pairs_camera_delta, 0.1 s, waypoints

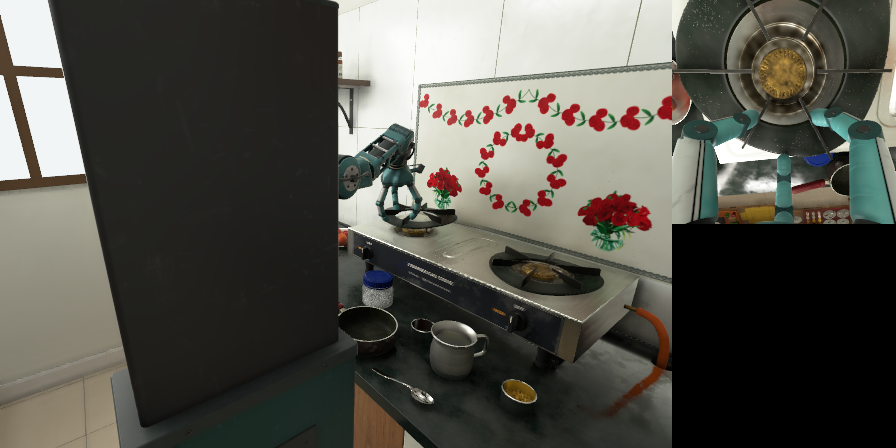R 188 -32 1053, 11 93 36, -2 36 -93, 69, tips 0 -41 152, 37 21 152, -39 22 152. Base. Camera 503, 0 -95 -30

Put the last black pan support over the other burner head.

position x=+0 y=+29 z=+9 rotation rx=+0.2 ry=+0.1 rz=-0.4 grip=-14 thumb thumb_x=+0 thumb_y=+24 thumb_z=-8 index index_x=-31 index_y=-17 index_z=-13 middle middle_x=+30 middle_y=-18 middle_z=-11 | base forward=+0 left=+0 turn_left=+0.0
